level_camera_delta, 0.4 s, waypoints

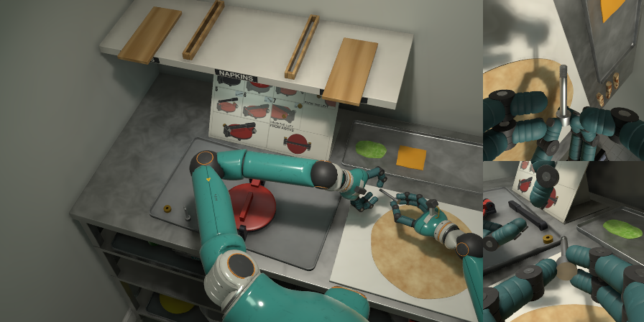R 345 1256 826, -55 28 78, 81 -1 58, 8, tips 0 -13 145, 12 10 147, -12 12 147. L 289 1237 853, 70 68 22, 52 -70 50, 24, tips 0 21 130, 12 -20 131, -12 -20 131. Base. Camera 1374, -6 78 62, 100 7 0

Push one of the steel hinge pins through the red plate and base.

R500500500500500500492t500509496i500496499m500492497 L496496499500500500500t500501500i500499500m500500500 B500500500
